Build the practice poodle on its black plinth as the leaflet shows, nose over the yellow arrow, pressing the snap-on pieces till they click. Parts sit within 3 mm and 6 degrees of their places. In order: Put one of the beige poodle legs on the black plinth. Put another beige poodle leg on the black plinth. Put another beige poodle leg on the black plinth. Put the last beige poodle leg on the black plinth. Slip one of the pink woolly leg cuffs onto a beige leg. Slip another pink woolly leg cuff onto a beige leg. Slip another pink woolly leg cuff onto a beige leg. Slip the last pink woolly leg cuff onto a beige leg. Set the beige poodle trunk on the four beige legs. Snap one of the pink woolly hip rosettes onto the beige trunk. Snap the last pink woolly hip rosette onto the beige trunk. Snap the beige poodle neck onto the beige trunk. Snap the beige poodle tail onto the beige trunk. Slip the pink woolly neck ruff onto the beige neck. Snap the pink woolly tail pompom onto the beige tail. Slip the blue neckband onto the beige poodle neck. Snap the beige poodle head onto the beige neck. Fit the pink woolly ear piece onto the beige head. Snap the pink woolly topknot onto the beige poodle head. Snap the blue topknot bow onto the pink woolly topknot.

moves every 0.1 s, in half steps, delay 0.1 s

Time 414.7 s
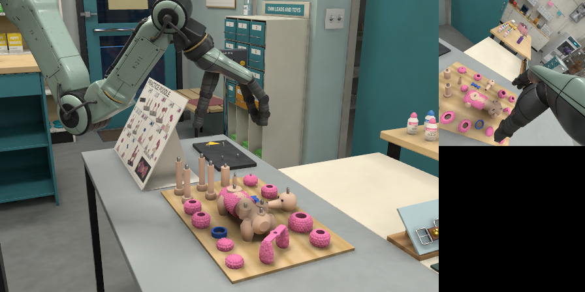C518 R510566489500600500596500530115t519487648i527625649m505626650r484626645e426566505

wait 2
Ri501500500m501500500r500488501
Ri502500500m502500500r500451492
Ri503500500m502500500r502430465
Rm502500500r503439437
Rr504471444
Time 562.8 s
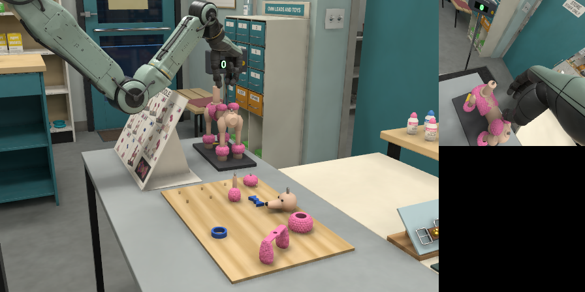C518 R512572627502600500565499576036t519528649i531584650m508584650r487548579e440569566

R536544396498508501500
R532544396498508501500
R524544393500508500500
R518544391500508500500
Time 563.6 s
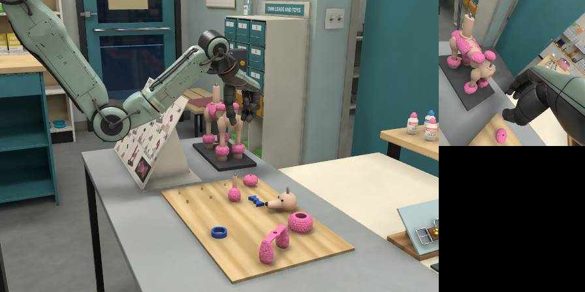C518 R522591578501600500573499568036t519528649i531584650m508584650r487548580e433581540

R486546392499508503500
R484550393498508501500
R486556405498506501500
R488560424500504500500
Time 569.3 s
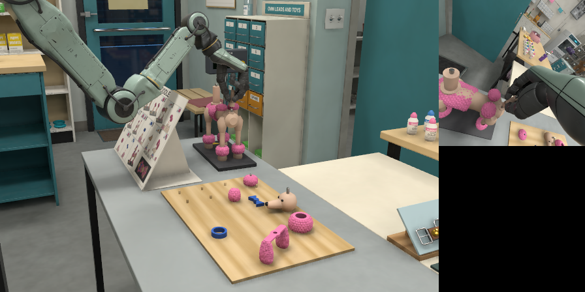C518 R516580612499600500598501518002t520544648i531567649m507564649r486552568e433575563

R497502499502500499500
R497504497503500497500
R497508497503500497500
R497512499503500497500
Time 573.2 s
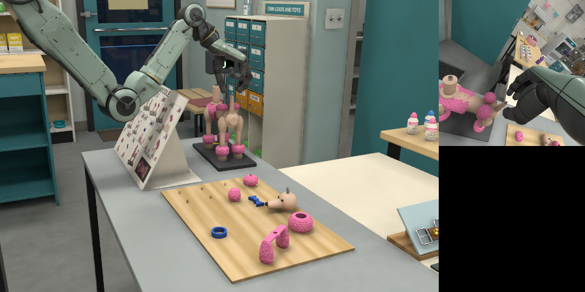C518 R516571610503600502598497518035t519529649i531583650m508583650r487550577e435574563

R534520397t500488500i500511500m500511500
R539536388t500490500i500510500m500510500
R538544386498500501500t500494500
R537544387t500498500i500503500
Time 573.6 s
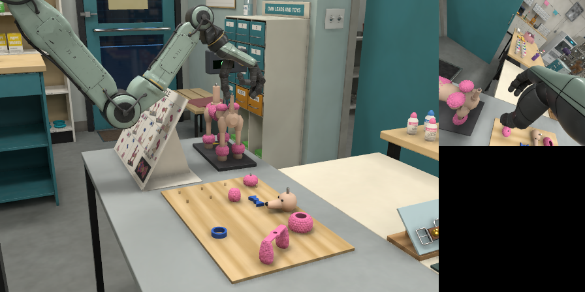C518 R523574589502600502598498518063t519515649i531597650m508597650r487549580e436577552

R539544388
R539546388
R538546386498500501500
R537544387
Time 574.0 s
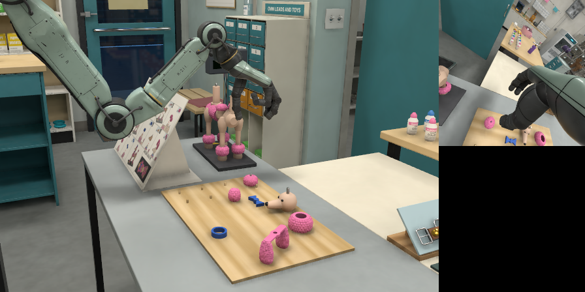C518 R532584563502600502598498519068t519513649i531599650m508600650r487549580e435580539

R537544387
R537544387
R537544389
R539544388498500501500
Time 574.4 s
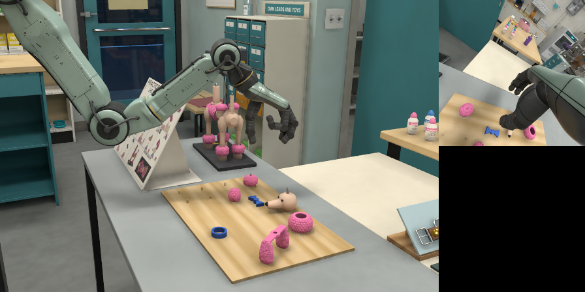C518 R540594538501600501598499519068t519513649i531599650m508600650r487549580e436580528

R538544386
R539544388
R538550390
R534554401
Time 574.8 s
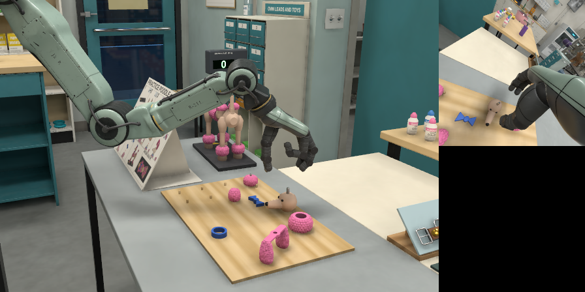C518 R548604513499600501598500519068t519513649i531599650m508600650r487549580e441576517

R527558415
R520554443
R511546471
R505528491
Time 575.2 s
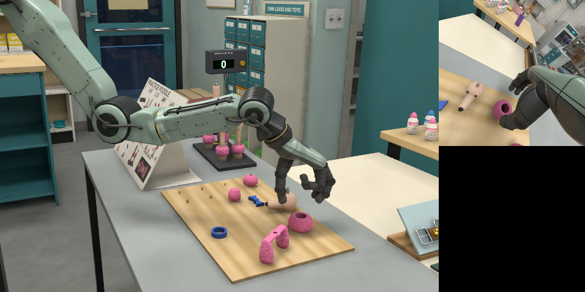C518 R554617494499600501598500519068t519513649i531599650m508600650r487549580e445572509

R502510499497500499500
R501500502497500499500
hold
hold
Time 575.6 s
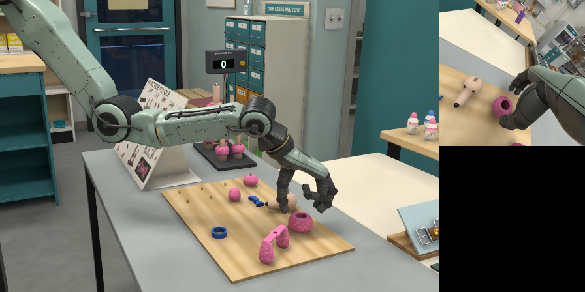C518 R555621493500600500598500519068t519513649i531599650m508600650r487549580e445572508

hold
R500512500
R500526500
R498532501
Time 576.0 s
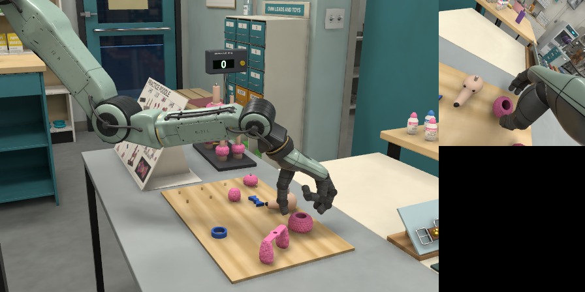C518 R555623493500600500598500519068t519513649i531599650m508600650r487549580e445572509

R498534501
R500530500
R500524500
R500512500
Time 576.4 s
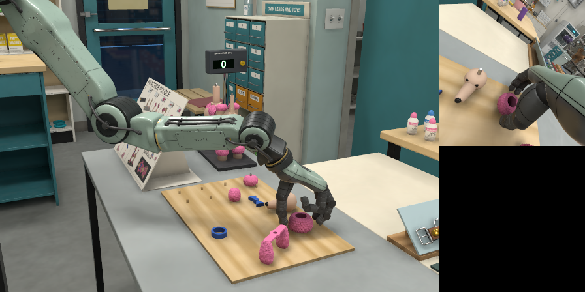C518 R555629493500600500598500519068t519513649i531599650m508600650r487549580e445572509

hold
R500500500
hold
Rt500502500i500498500m500498500
Rt500506500i500495500m500495500
hold
Ri500495500m500495500
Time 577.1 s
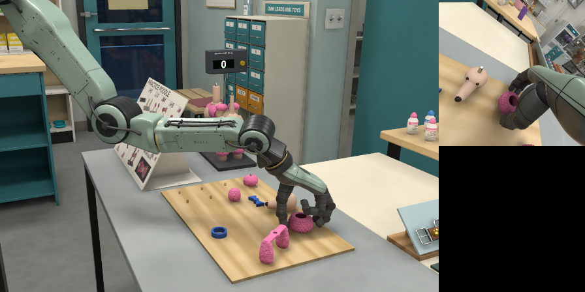C518 R555631493500600500598500519064t519514649i531598650m508598650r487549580e445572509

Rt500504500i500495500m500495500
Ri500495500m500495500
Rt500504500i500495500m500495500
Rt500499500i500499500m500495500
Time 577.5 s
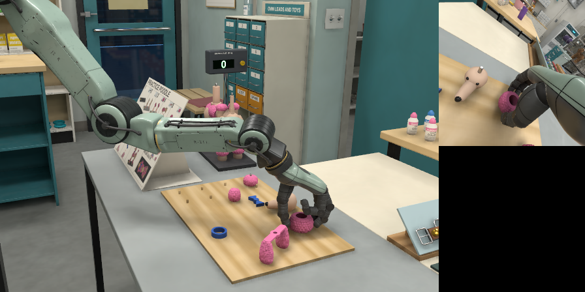C518 R555631493500600500598500519053t519519649i531591650m508592650r487549580e445572509

Rt501503500i500499500m500499500
Rt501511498i499496499m500497498r500500497
Rt501518497i499492499m500494498r500500496
Rt501519497i499491499m500492498
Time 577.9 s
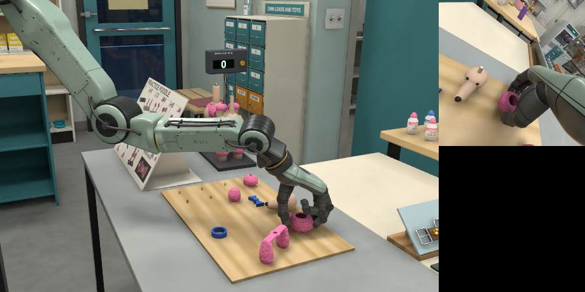C518 R555631493500600500598500519050t520521649i531590650m508590650r487549578e445572509

R500496500i499490498m500490498r500500497
R498482501i499489498r500500497
R497464508500498500500t501518497r500500497
R489444529500496500500i499491499r500500497
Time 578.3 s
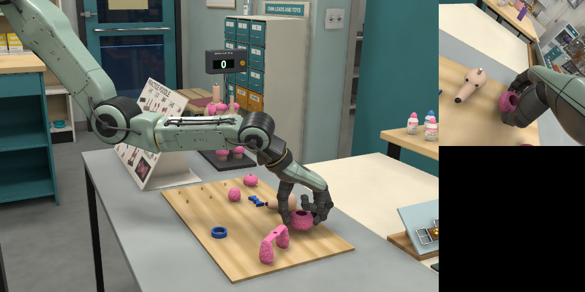C518 R555628493500600500598500519049t519521649i531589650m508589650r487549574e444572509

R481430555500494500500r500501497
R474426578500494500500
R470428593501492502500r500501497
R467432601501490502500
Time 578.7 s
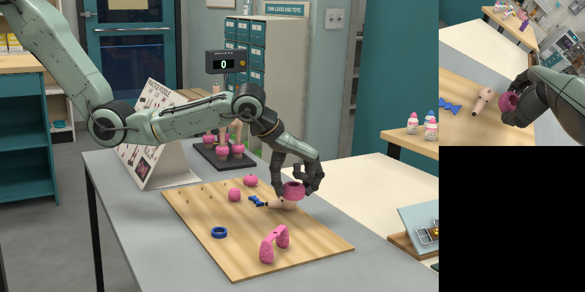C518 R550613506501600500597499523049t519521649i531589650m508589650r487550571e441576513

R466436605501488502500
R465438606501488502500r500501498
R463440607501488502500
R464442609502488504500
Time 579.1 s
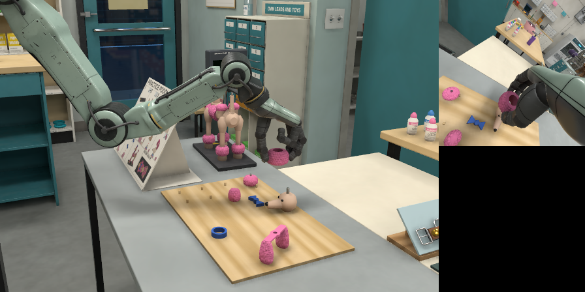C518 R543598529501600499595499531049t519521649i531589650m508589650r487550568e438579522

R465442608502488504500
R465444608501486502500
R463446611501486502500
R463450611501486502500
